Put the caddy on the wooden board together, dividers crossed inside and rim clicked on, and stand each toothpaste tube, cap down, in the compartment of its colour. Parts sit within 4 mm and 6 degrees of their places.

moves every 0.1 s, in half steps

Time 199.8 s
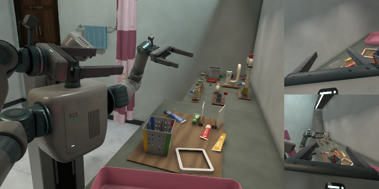C517 R475521410573507568565523428128e416585317 L555535526576512436436530429128e487592621

R497498501 L497498501
B498503500
B492510500
B483520500
B475530499
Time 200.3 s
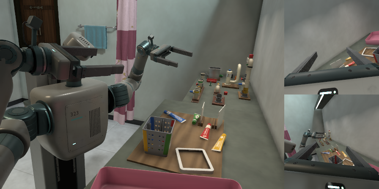C517 R475521417573507568565523428128e416585322 L555535532576512436436530429128e487592626

B468538499
B463544499
B460548500
B459550500
B460549500
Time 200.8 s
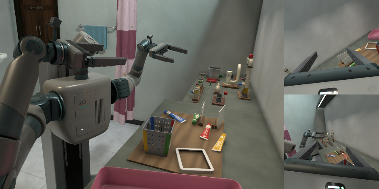C517 R475521450573507568565523428128e416585353 L555535565576512436436530429128e487592656

R498500499 B462546499
B466540499
B472533499
B480524500
B488515500
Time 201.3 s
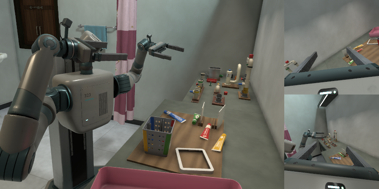C517 R474521474573507568565523427128e415585379 L555535588576511436435530430128e488592682

hold
hold
hold
hold
hold
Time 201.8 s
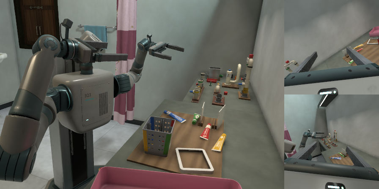C517 R474521473573507568565523427128e415585380 L555535588576512436435530430128e488592684

hold
hold
hold
L504502489504504501500
L511510474508510503460
L525520447513518506460
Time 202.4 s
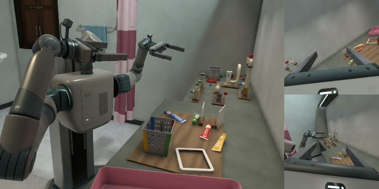C517 R474521474573507568565523427128e415585380 L556536587574513434434531431122e489591684

L536530426518528508460
L547538408523534512460
L552542399527538514460
L553546396527538514471
L553546396527540514500
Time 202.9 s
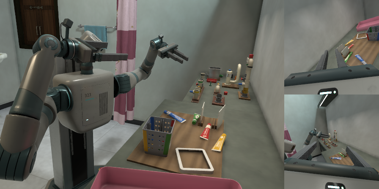C517 R474521474573507568565523427128e415585380 L565543570556530423418534453026e509583679

L553546396528540512500
L553546398530540512500
L553546398530540512500
L553546398529538514500
L552546399527538514500
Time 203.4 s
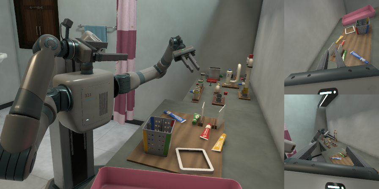C517 R474521474573507568565523427128e415585380 L577553549530550419406531485026e537577663

L551548401527538514500
L551548401528540512500e619492365
L551548403530540512500
L551546403530538512500
L550548405530538512500
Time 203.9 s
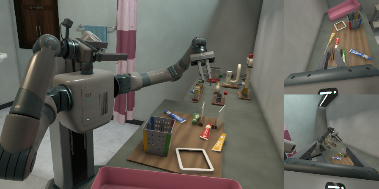C517 R474521474573507568565523427128e415585380 L588563529502567426404522517026e561575636

L550550405528538512500
L550552410528538512500
L549556413528538512500
L544558422526536511500
L534558438522528510500
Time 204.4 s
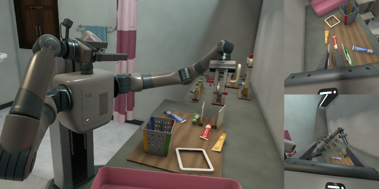C517 R474521474573507568565523427128e415585380 L598574511476579443411506546026e575573604

L523552457517520506500
L514536477509512503500
L508520490
hold
L500502500501500498500
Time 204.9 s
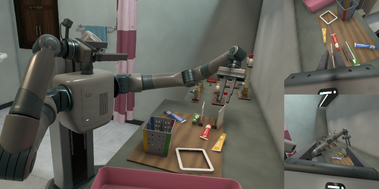C517 R474521474573507568565523427128e415585380 L602581505468582452416500555026e577572592

hold
L497498501
hold
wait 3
L496494501
hold
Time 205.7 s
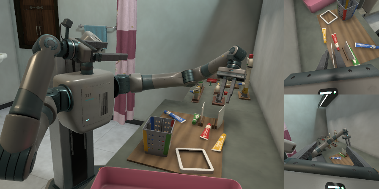C517 R474521474573507568565523427128e415585380 L602581505469582452416500555026e577572592

hold
hold
hold
L497510501
L496522501
L497538503
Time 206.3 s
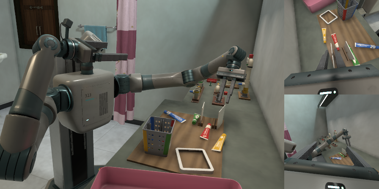C517 R474521474573507568565523427128e415585380 L602582505469582452416500555026e577573593

L497546503
L497546501
L497544501
L497534501
L497526501
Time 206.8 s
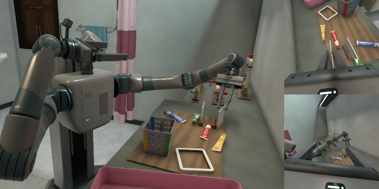C517 R474521474573507568565523427128e415585380 L602592506469582452416500555026e577578596

L497516501
hold
hold
L498498499500500500474
hold
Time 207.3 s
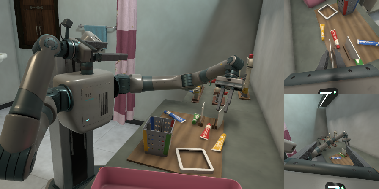C517 R474521474573507568565523427128e415585380 L602594506469582452416500555026e576580597

hold
hold
hold
hold
L497484501
L496466501
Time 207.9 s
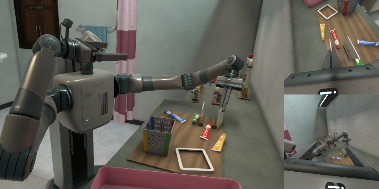C517 R474521474573507568565523427128e415585380 L602593506469582452416500555003e577579596

L489436494500498500500
L477414486500496500500
L457400472500494500500e499450472
L438400459500490500500e499448472
L419410446500490500500
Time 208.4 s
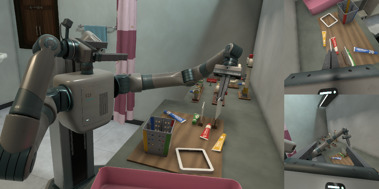C517 R474521474573507568565523427128e415585380 L595576501471582451414500551003e577571592

L407422438500490500500
L396436432500490500500
L391444428499490502500
L388452427499490502500
L388456427497490501500
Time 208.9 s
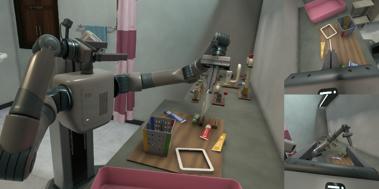C517 R474521474573507568565523427128e415585380 L574564487474582449411500545003e576564585

L386464426498490499500
L384466426498490499500
L385470424500488500500
L385474424499488502500e488460437
L385478424499490502500
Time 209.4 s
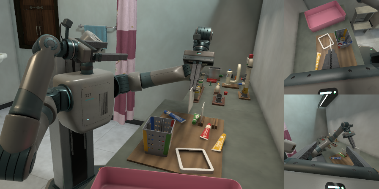C517 R474521473573507568565523427128e415585380 L552559471479582447407500537003e575557573

L384482426499490502500
L384484426498490499500
L384488426498490499500
L388498427498490499500
L396508432499490502500
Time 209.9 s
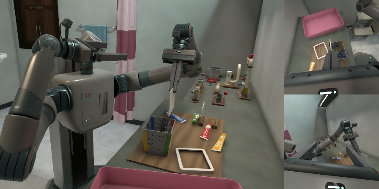C517 R474521473573507568565523427128e415585380 L529557456483582446405500530003e571549558

L418520448499492502500
L443524463
L466520482
hold
L494504500
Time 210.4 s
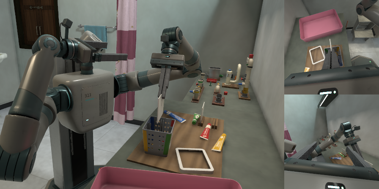C517 R474521473573507568565523427128e415585380 L519561449484582445404499528003e568547549

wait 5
L501498504
hold
hold
hold
hold
L501506503501498498500
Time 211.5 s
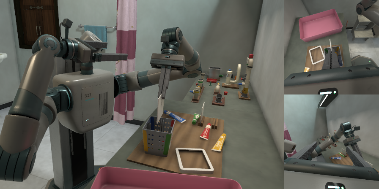C517 R474521473573507568565523427128e415585380 L519561449484582445404499528003e568548550

L501516503
L501534503
L501550503498500499500
L502564501
L501572503
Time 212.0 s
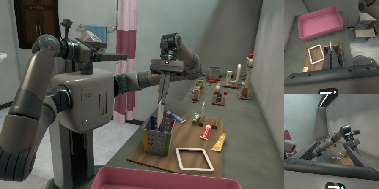C517 R474521473573507568565523427128e415585380 L520568449485582445404500527003e570552550

L501574503
L499576502
L499574502
L499574504
L499568504e509538510
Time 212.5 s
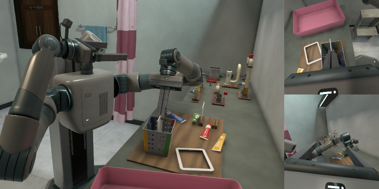C517 R474521473573507568565523427128e415585380 L520584449485582445404500527003e573561552

L499562504
L499544502
L499530502
hold
hold
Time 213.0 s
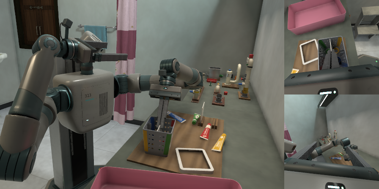C517 R474521473573507568565523427128e415585380 L520593449485582445404500527003e574566553

hold
hold
hold
L499500502500500500512
hold
hold
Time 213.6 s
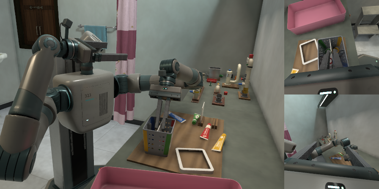C517 R474521473573507568565523427128e415585380 L520593449485582445404500527015e574566553

hold
hold
hold
hold
R485498499 L499484502
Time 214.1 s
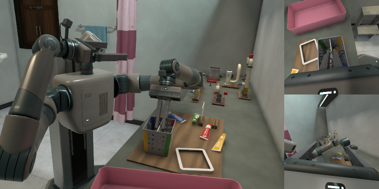C517 R474521473573507568565523427128e415585380 L520593449485582445404500527015e574566553

R470498494497498501500 L502468505
R447500488493492502500 L510444514
R432502483486486504500 L520430528500500500512
R427504483478478503500 L544430551
R427506485471472505500 L562442572503502499500
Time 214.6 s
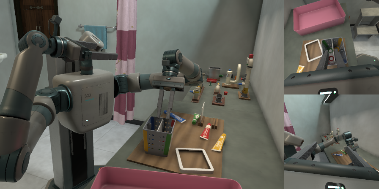C517 R463521470568514572570518431128e411585380 L524582454485582445404500527027e574562557

R430508488466468505500 L579456591503504499500
R430508488464466507500 L586470600
R431508486463466508500 L590478605503504499500
R429508484461464508500 L590484607503504499500
R429508484461464508500 L590486607504504499500e503518607
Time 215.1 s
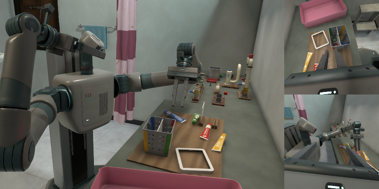C517 R449523467548535580584506446128e415578380 L542577474484583446405501530027e576563577

R430508482462464506500 L590488607504504499500e498514603
R430508482464466507500 L592490606504504499500
R429508480464466507500 L592492606
R429508478463466508500 L592494606503504499500
R429508478463466508500 L590496607503504499500
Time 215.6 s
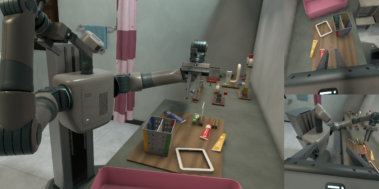C517 R435525462527557577595500468128e420567383 L561575495483584448405500532027e575567597

R430508476463466508500 L592498608503504499500
R430506476464466507500 L590502607504504499500
R432506476464466507500 L585510602
R436506478466468505500e454446503 L578520593504504499500
R447504482471474505500e403452492 L562526572
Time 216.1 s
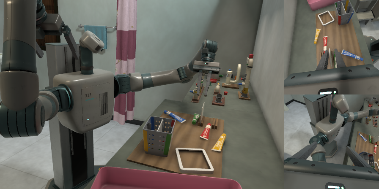C517 R422527458507576565600499491128e422555385 L579577516481585450406500535027e572571612

R459502484480482504500e377462487 L544528551
R474502489e410478492 L522522529
R487502494496496501500e451492496 L510514514
Re482500498
hold
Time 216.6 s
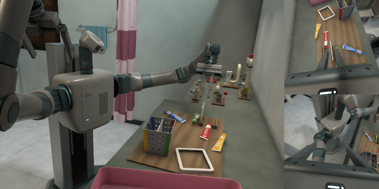C517 R418527456502580560600500497128e405550384 L583581521481585451406500535027e570574617

R497498501500500500500
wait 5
L496498499
R495498502
hold
L498498499
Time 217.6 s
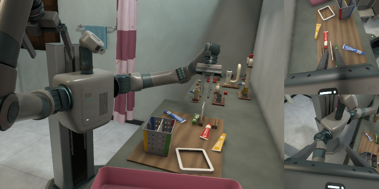C517 R418527456502580560600500497128e405550384 L583581520481585451406500535027e570574617

R497500501
hold
hold
L498508499
L498518499
L500530500501502498500
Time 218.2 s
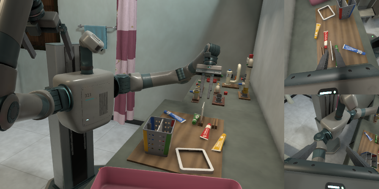C517 R418527456502580560600500497128e405550384 L583583520481585451406500535027e570574617

L500538500
L500540500
L500538500
L498530499
L498520499
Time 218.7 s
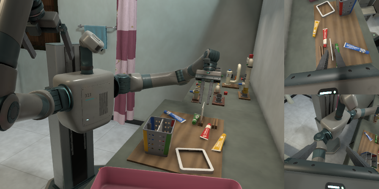C517 R418527456502580560600500497128e405550384 L583590520482586452407500536027e570577620

hold
hold
hold
L497498501500500500474
hold
hold
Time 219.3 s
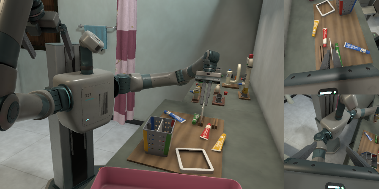C517 R418527456502580560600500497128e405550384 L583591520481586452407500536002e570578620

hold
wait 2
L498484499e501492496
L495468496500496500500e503484491
L488446487498490499500e507476481
L475434474500480500500e507466475
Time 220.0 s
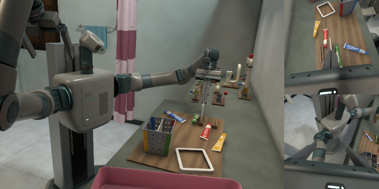C517 R418527456502580560600500497128e405550384 L583588519482585451406500534002e570576619

L459432458500470500500e509464469
L446440443500460500500
L438448434498454499500
L433456430498452499500
L432460428498450499500
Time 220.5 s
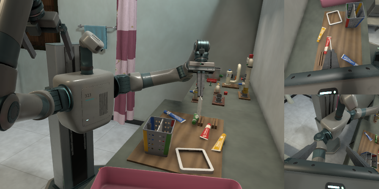C517 R418527456502580560600500497128e405550384 L573576508496585448400501509002e572568612

L430464427499450502500
L428464426497450501500
L428466428497450501500
L428466428498450499500
L429468429500450500500e494420394
